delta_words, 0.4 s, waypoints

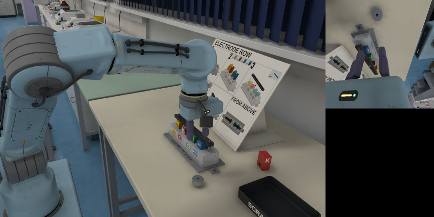R 73 359 604, 0 100 0, -91 0 -42, 36. Base. Camera 484, 0 43 90, 100 1 0

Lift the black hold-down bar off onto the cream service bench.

R right 1 down 4 away 104 B500500500
